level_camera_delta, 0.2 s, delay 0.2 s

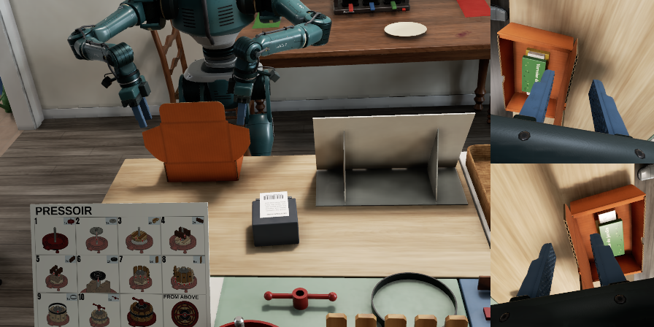R -378 796 1590, 17 99 -3, 16 0 99, 40. L -86 797 1556, -17 98 1, -10 -1 -100, 40. Base. Camera 1021, -5 52 85, 100 9 0

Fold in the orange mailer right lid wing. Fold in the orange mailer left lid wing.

R501523500499499500500 L500524501500498501500 B500500500
